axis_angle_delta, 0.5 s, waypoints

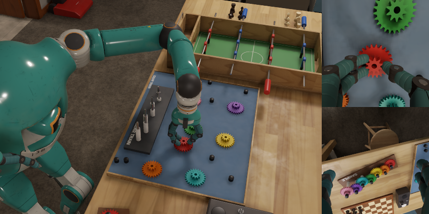R 334 -250 251, 16 23 -96, -17 96 20, 126, tips 0 -75 146, 12 74 147, -12 74 147. L 510 243 46, -1 0 -100, 91 40 -1, 19, tips 0 19 146, 12 -18 147, -12 -18 147. Base. Camera 855 -462 952, -38 61 -70, 85 53 0

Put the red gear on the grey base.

right position: 0.0 0.0 0.0
left position: -14.7 12.1 6.6; rotation: -0.01 0.06 -1.00 5.2; gripper: 0.5; thumb: 0.0 -0.6 -0.2; index: 0.0 0.4 -0.1; middle: 0.0 0.5 -0.1
base: 0.0 0.0 0.0
